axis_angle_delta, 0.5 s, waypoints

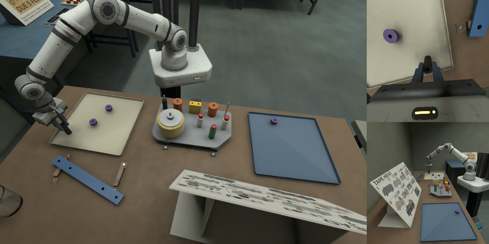R 390 -574 62, 0 0 -100, 81 -59 0, 21. Base. Camera 980 -186 721, -59 16 -79, 24 97 2

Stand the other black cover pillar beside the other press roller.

position: 0.0 0.8 3.4; rotation: -0.83 -0.55 -0.12 0.1; gripper: 0.0
base: 0.0 0.0 0.0
